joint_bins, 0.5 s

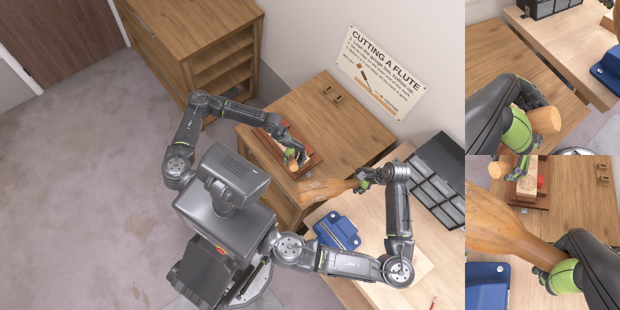R joints 87 68 -74 101 103 -91 -7, 409 -321 1071, -39 -16 -91, 64 66 -39, 0, tips 14 50 119, 21 47 124, 5 36 118, -13 47 122, -27 48 108. L joints 79 28 -88 103 90 -49 46, 400 -70 989, -50 -35 -79, -75 63 20, 28, tips -8 -23 120, 21 -64 123, 5 -69 125, -12 -72 122, -27 -70 109. Torso joints 463. Base. Camera -173 -203 2278, 33 26 -91, 59 -81 -2

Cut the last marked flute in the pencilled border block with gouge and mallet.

128 128 128 128 128 128 128 0 129 128 127 128 128 128 128 128 128 128 128 128 128 128 128 129 127 128 126 127 126 142 34 128 128 128 129 127 129 128 128 128 128 128 128 128 127 128 128 128 128 128
